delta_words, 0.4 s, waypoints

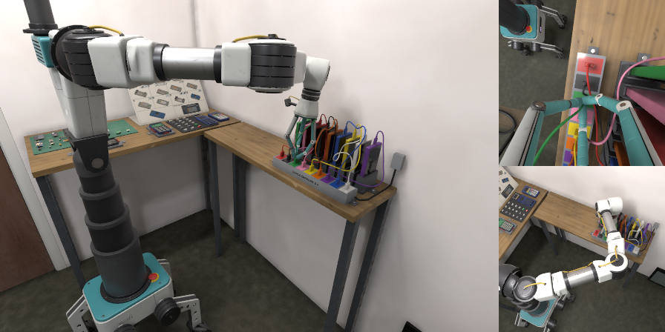R 169 437 910, -15 99 -4, 95 15 29, 0, tips 0 -3 200, 5 2 200, -6 6 200. Base. Camera 1358, 0 47 88, 100 0 0

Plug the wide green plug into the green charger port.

R up 2 tipaway 0 open 26t500518493i479489490m520486491
